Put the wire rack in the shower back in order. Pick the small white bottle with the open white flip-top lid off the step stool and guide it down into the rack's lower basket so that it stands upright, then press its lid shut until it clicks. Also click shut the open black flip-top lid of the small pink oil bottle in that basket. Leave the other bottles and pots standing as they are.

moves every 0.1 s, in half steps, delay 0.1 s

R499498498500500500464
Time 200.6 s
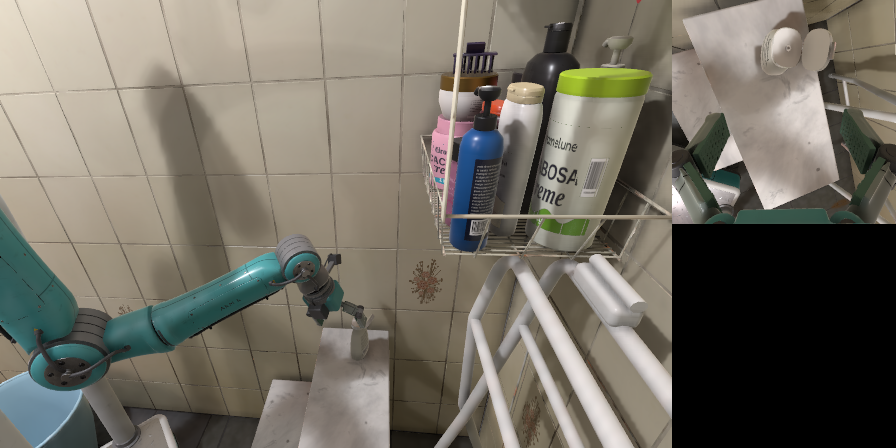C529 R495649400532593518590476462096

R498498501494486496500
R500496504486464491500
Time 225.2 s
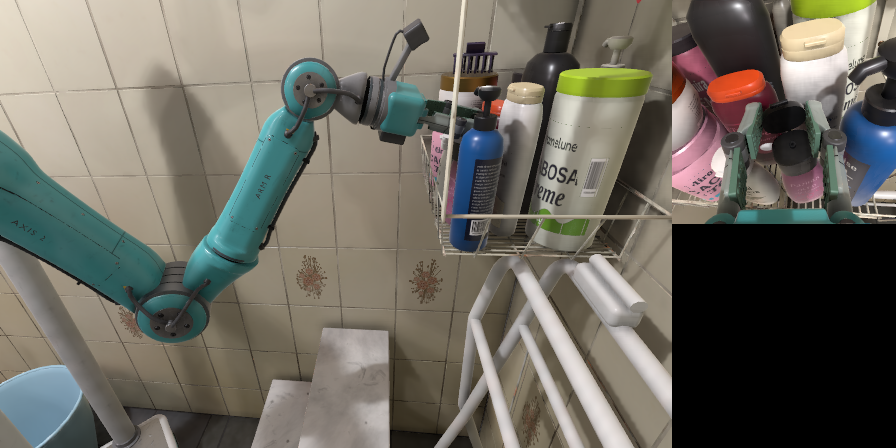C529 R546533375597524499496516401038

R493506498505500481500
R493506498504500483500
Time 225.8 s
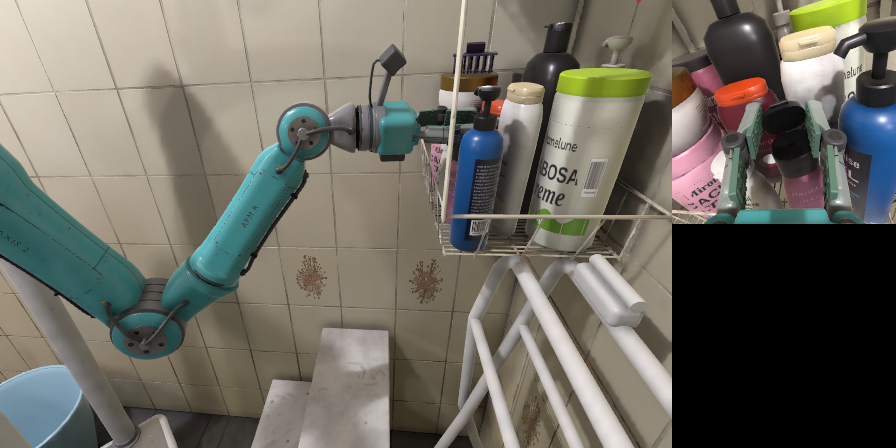C529 R545533375600502500500521402038

hold
R497504499
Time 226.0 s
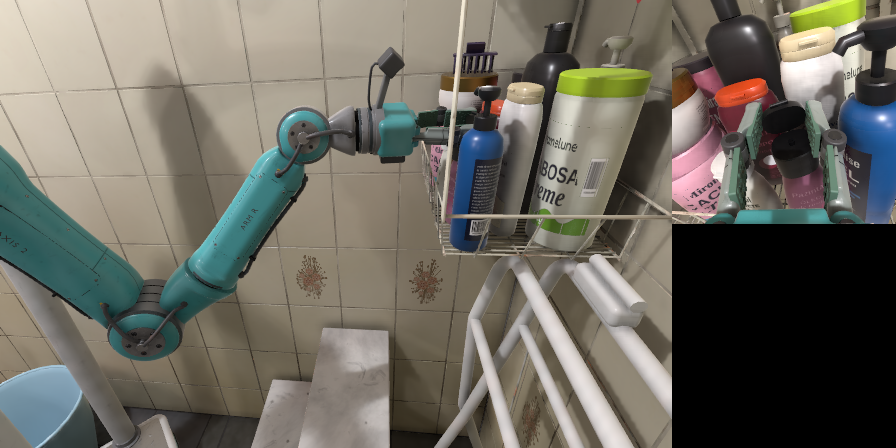C529 R545533375600501500500521402038

hold
R497504499499500503510
R497502499499500503508
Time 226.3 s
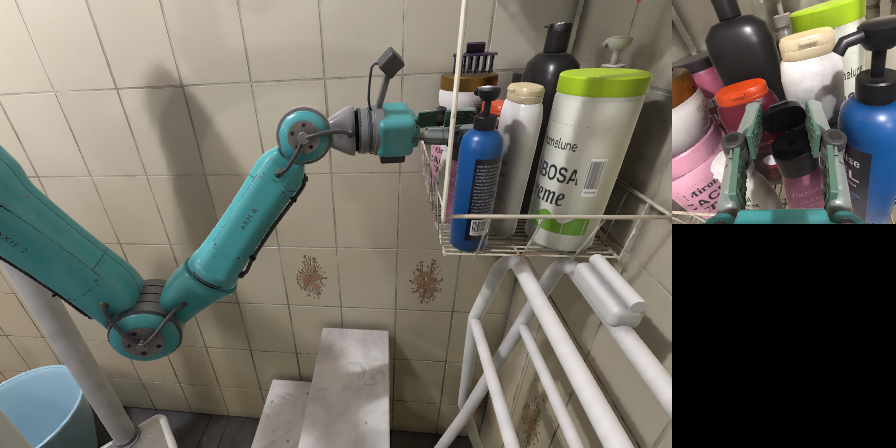C529 R545533375600502500500521402038

R497500499
R497496499501500502500
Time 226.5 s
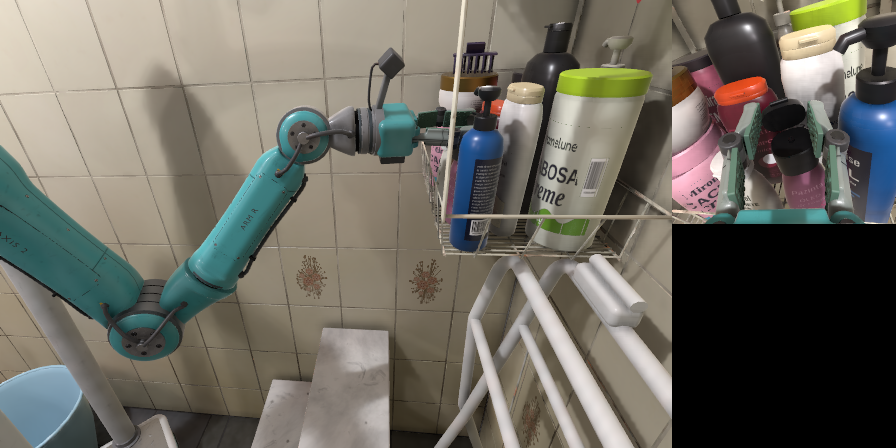C529 R545534375600502500500521402049

hold
hold
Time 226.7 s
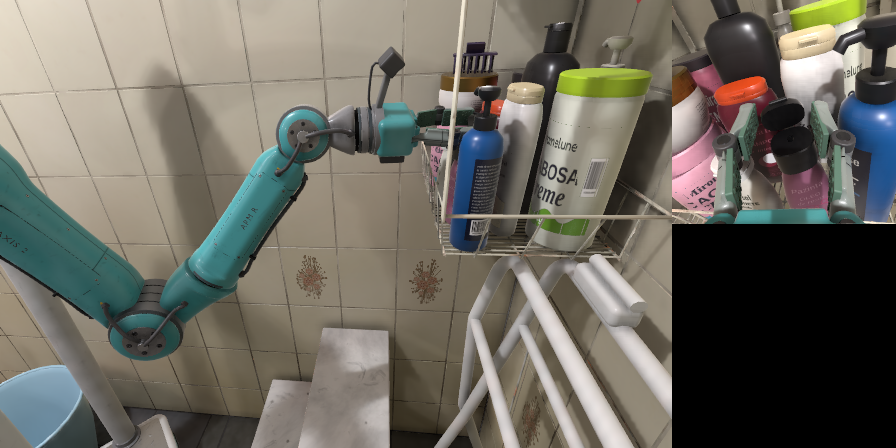C529 R545533375600503500500521402048

hold
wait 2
R493490498500500504500
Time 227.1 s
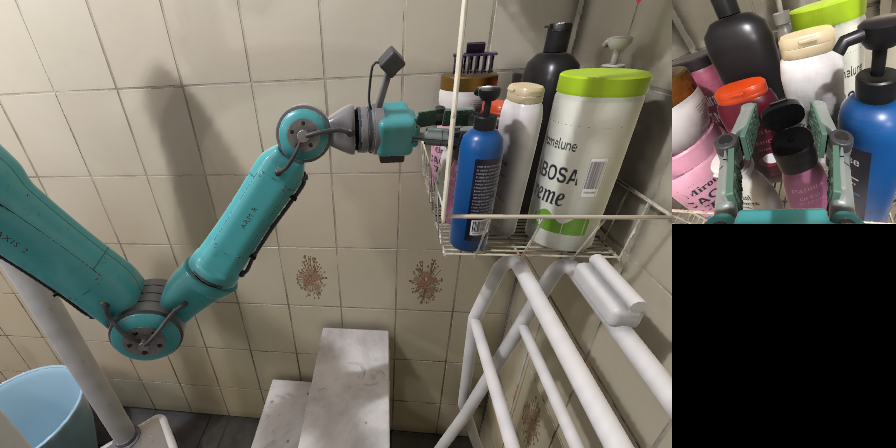C529 R545533375600503500500521402047

R486482497497500510500
R480476499495502515500
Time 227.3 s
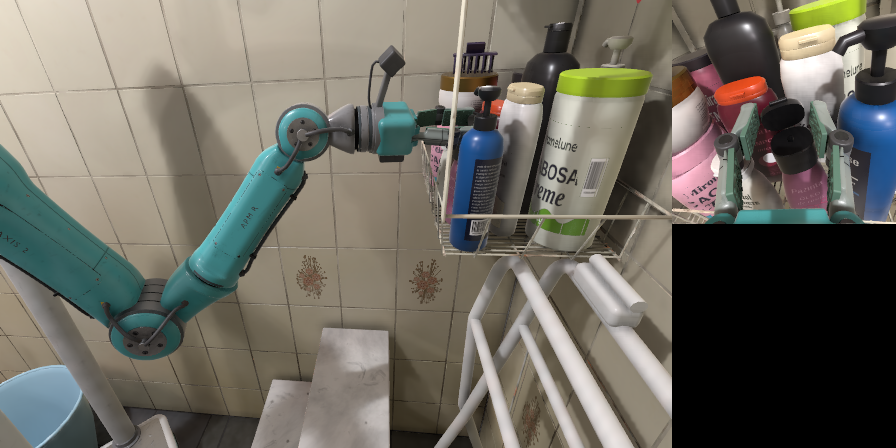C529 R544532375600505500499520402047

R478474500492502518460
R482474498492502523460
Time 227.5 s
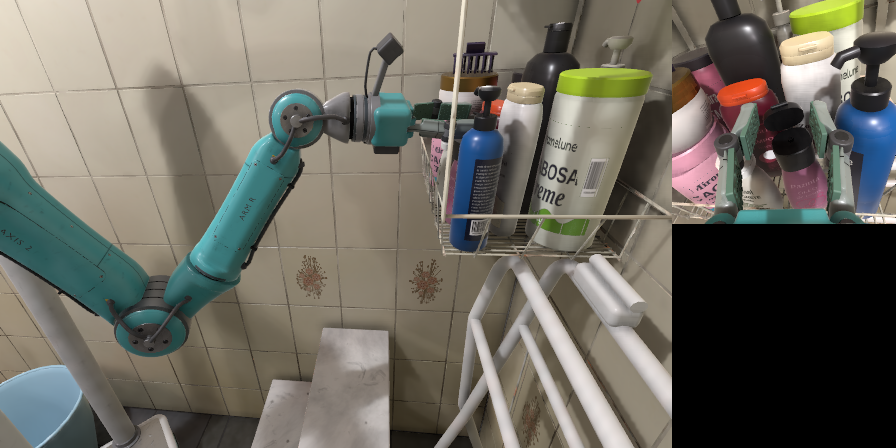C529 R542530375599511499497518402047

R489474498492502524460
R497476499490502525500
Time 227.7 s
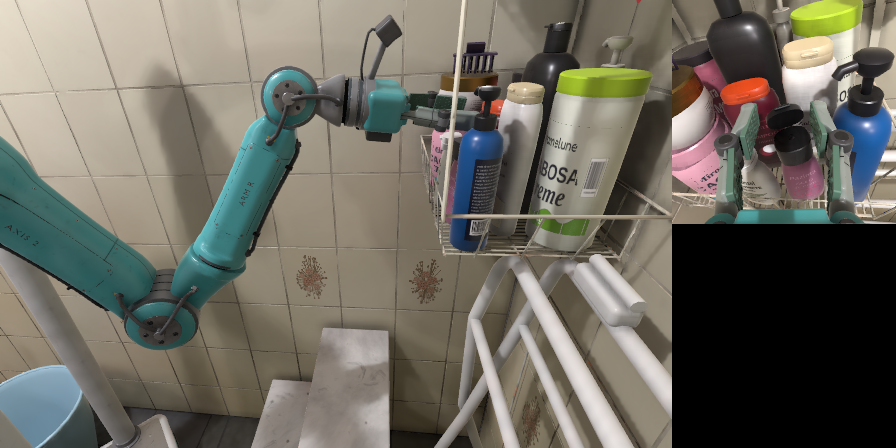C529 R541528375598518499496515401047

R504478499490504525460
R511482500492504524471
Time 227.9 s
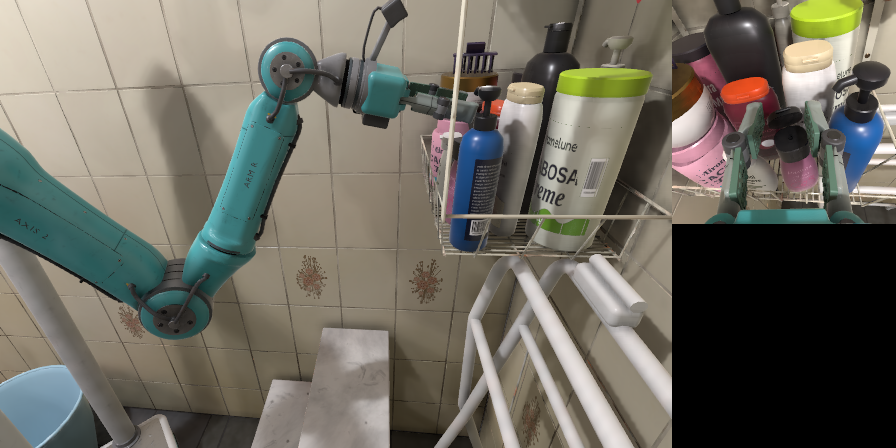C529 R541526375596527497494511401029

R515488501492502524500
R520492501493502522500
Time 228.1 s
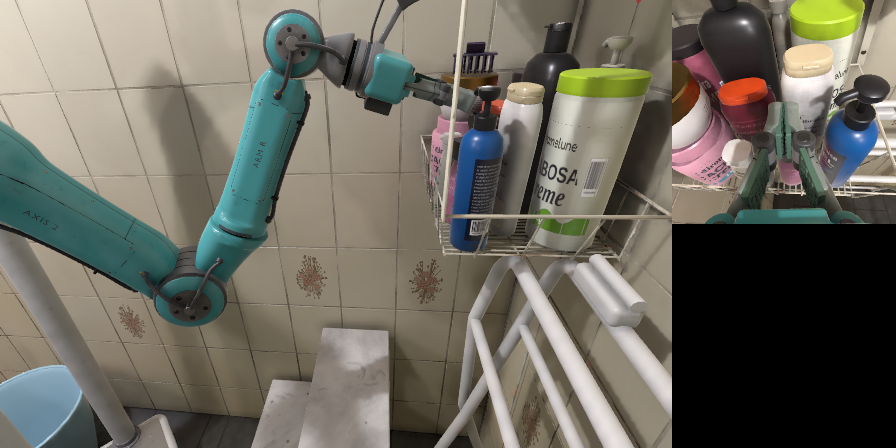C529 R542524375593538494491506401000

R520496501494502517500
R519502504494500513500
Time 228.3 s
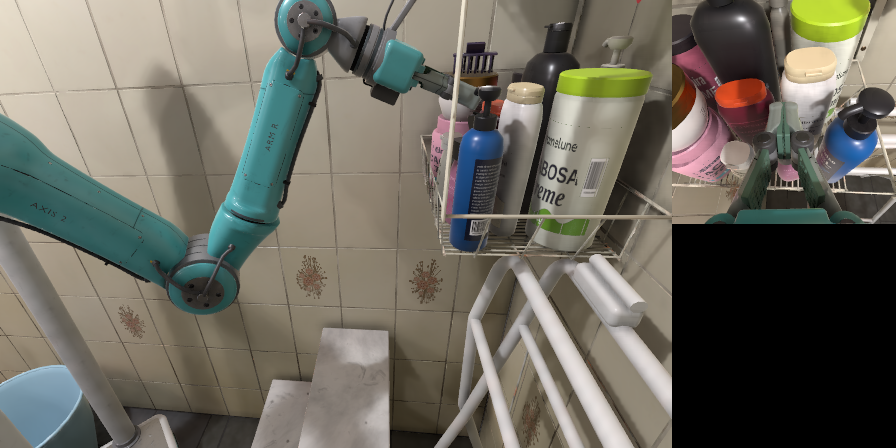C529 R544523375590543493490504401000

R514504503495500510500
R504506500
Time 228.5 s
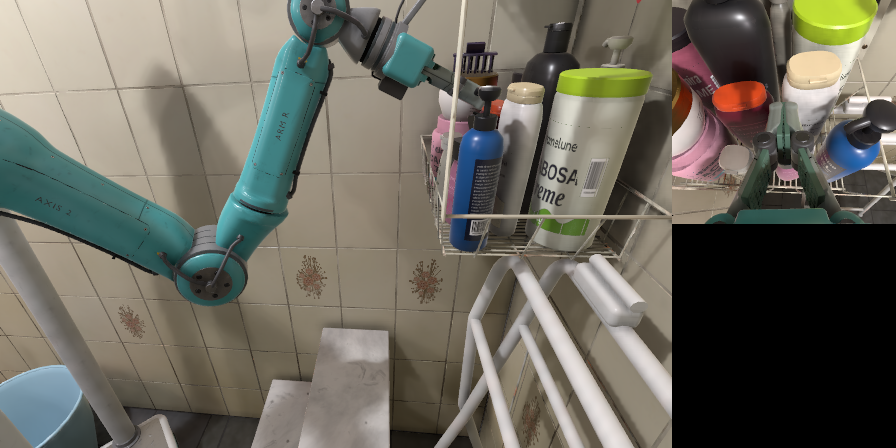C529 R547524376588548492490501400000

R493510498
R483512496
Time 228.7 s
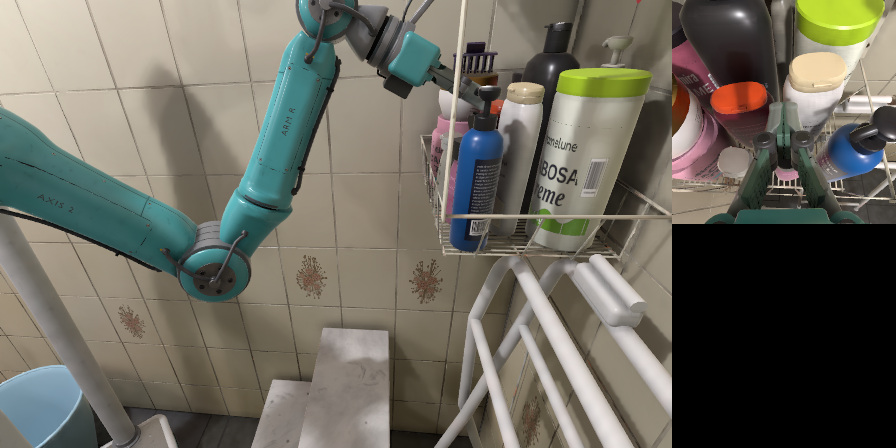C529 R547525376586550491490500401000

R477512496
R474512495
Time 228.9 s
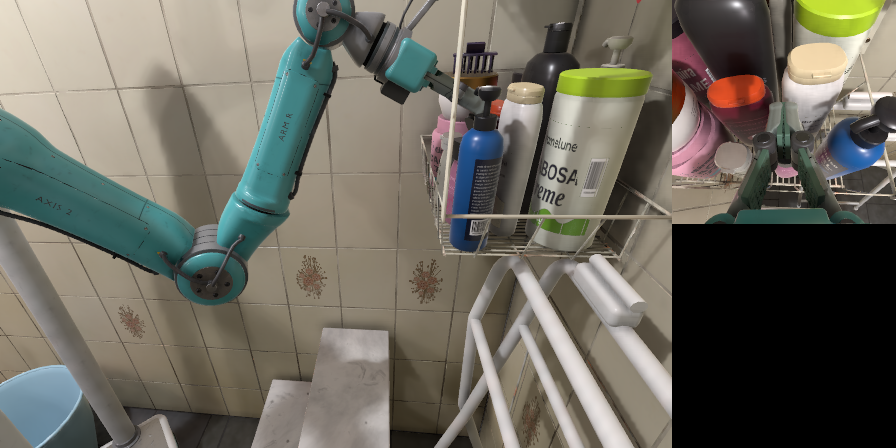C529 R546526375586550491490500401000

R476514494
R481514495
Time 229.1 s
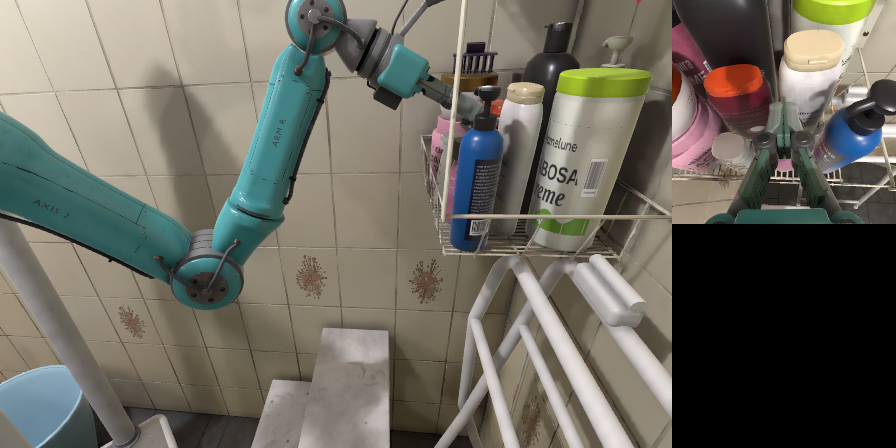C529 R543528375586550491490500401000

R486516497
R490514497
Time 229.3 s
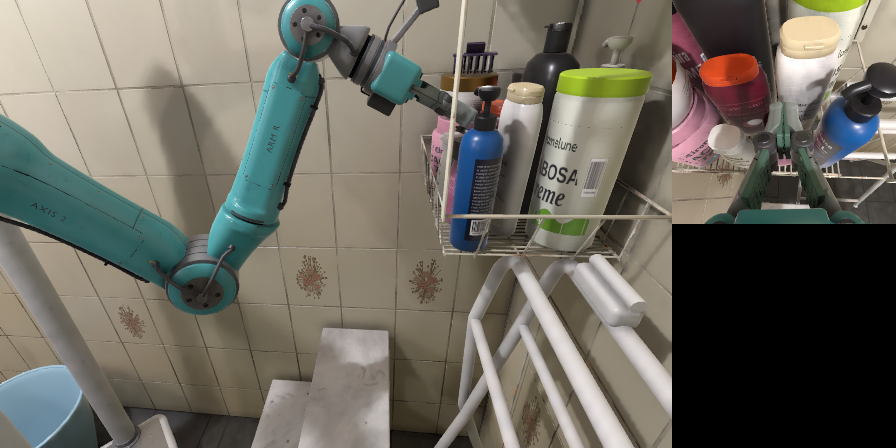C529 R541530374586550491490500401000

R496514500
R498518501
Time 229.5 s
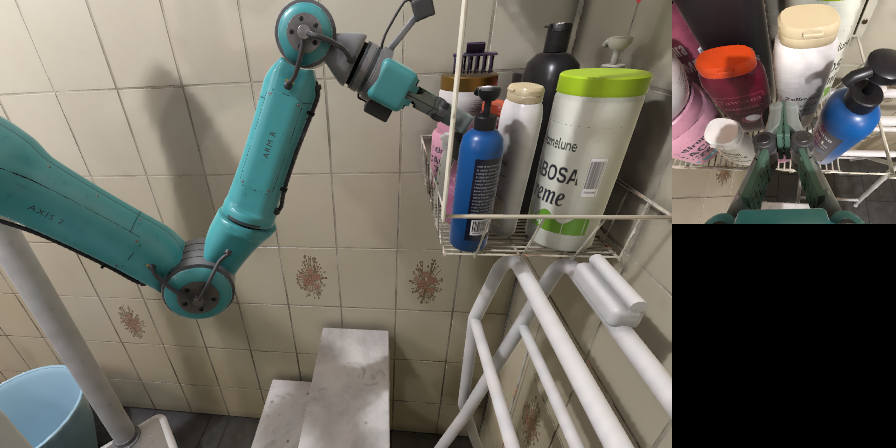C529 R540531374587549491490500401000

R500522500
hold
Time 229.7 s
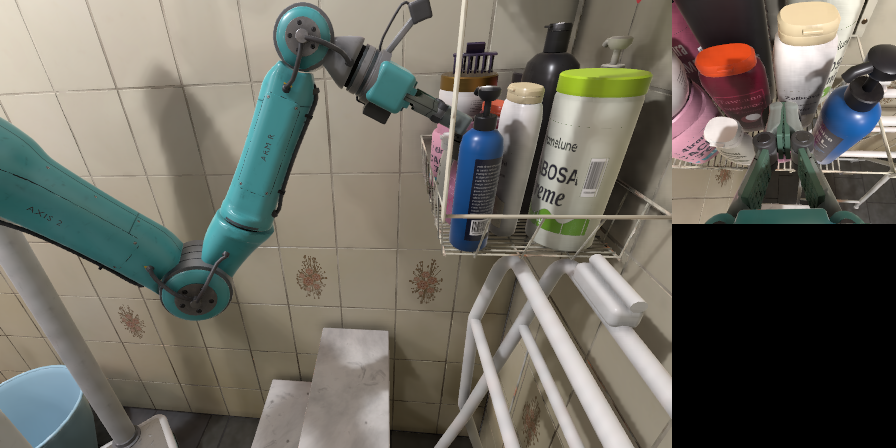C529 R540532374587549491490500401000

R502518499
hold
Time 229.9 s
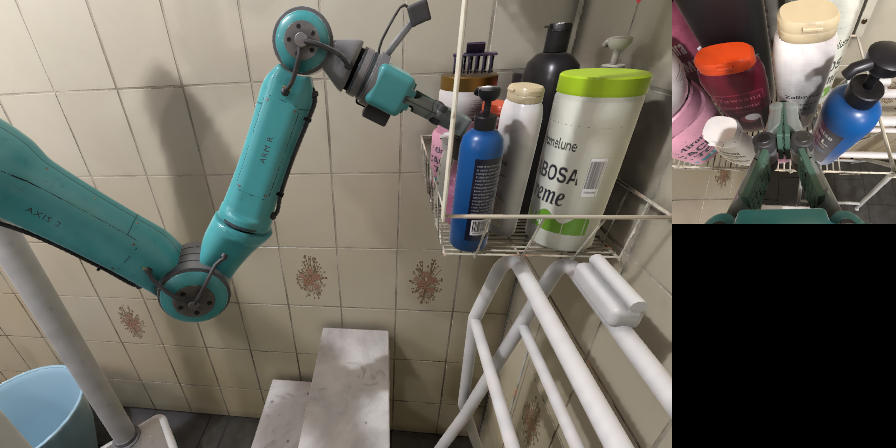C529 R540532374588548491490500401000

hold
R498502501
R494486502
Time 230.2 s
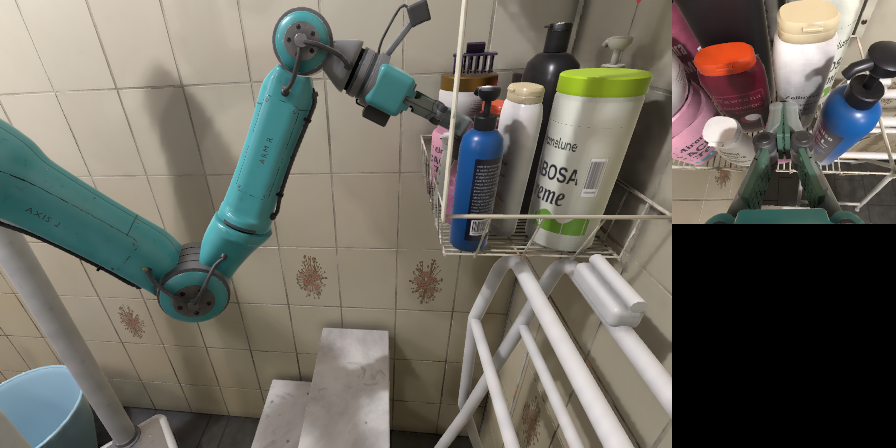C529 R540532374588547491490500401000

R483470506501502502500
R467460515501502497540
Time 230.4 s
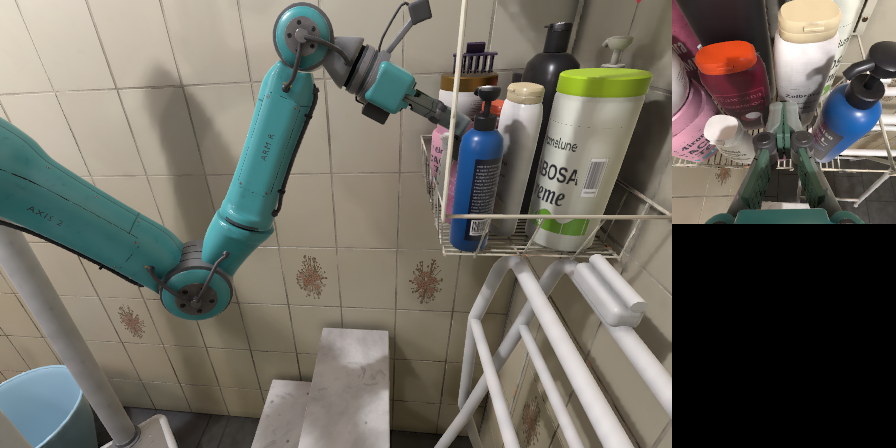C529 R540530375586549491490500401000

R446466527500504496540
R431476537498506494540
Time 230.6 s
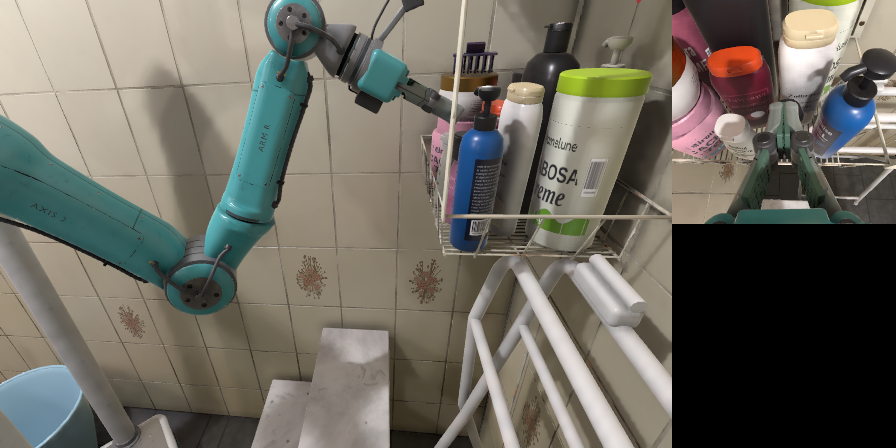C529 R537527376587549491489500401000

R426482541498504494540
R433484539500504494540
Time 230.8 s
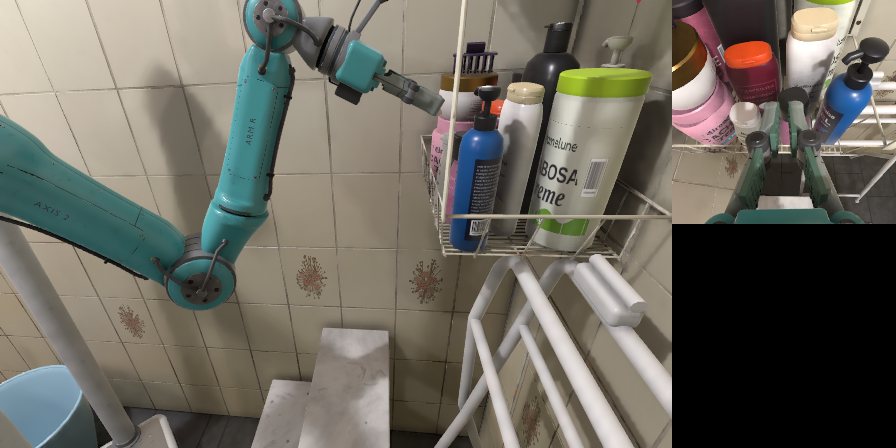C529 R529525380588547489487500401016

R449488528500504496540
R466492517499504498536
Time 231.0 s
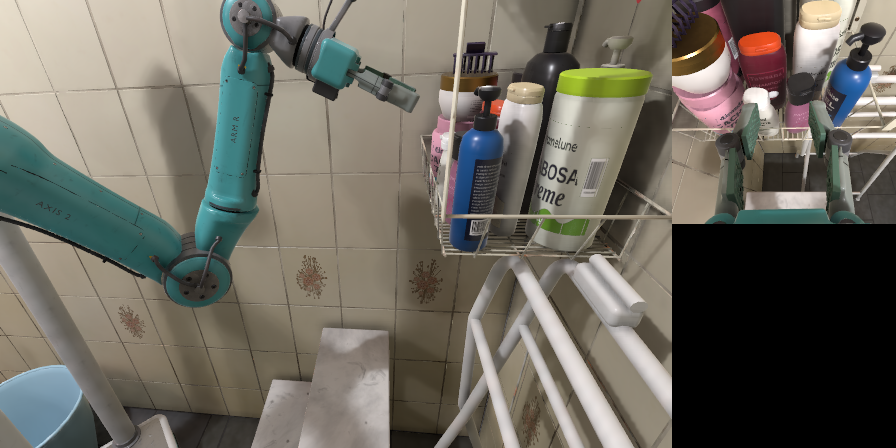C529 R522523385589545487486500401054

R483494506
R494496502500500500500
